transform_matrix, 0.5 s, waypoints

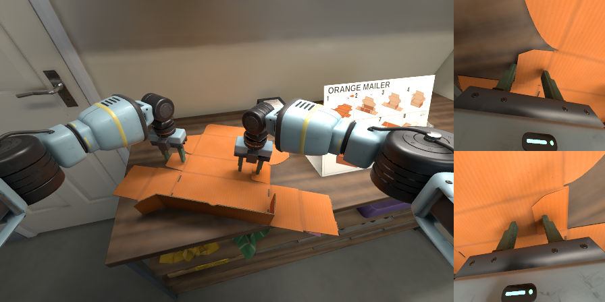R 603 -60 843, 0 4 -100, -16 -99 -4, 51. L 645 210 845, 0 -4 -100, -16 -99 4, 52. Base. Camera 193 4 1319, 72 2 -69, 4 -100 0
right matrix: 0.987 -0.159 -0.001 0.603 -0.158 -0.986 0.042 -0.060 -0.007 -0.042 -0.999 0.843; gripper: 0.051
left matrix: 0.988 -0.156 -0.001 0.645 -0.156 -0.987 -0.044 0.210 0.006 0.044 -0.999 0.845; gripper: 0.052
base: 0.000 0.000 0.000

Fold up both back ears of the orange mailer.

right matrix: 0.988 -0.155 0.001 0.603 -0.155 -0.986 0.059 -0.058 -0.009 -0.058 -0.998 0.835; gripper: 0.050
left matrix: 0.987 -0.161 -0.006 0.637 -0.162 -0.985 -0.061 0.152 0.004 0.062 -0.998 0.886; gripper: 0.050
